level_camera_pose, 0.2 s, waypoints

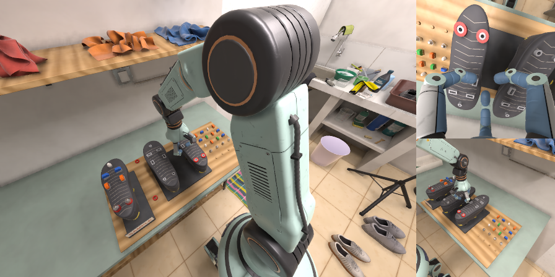R -121 512 399, 5 100 2, -92 5 -38, 34, tips 0 -25 133, 22 12 132, -21 12 132. Base. Camera 714, 0 75 67, 100 0 0
R470628350505600502408505462034t500500500i500500500m500500500 B500500500

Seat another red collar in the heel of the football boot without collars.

R455627352504600502408504462034t500500499m501500500
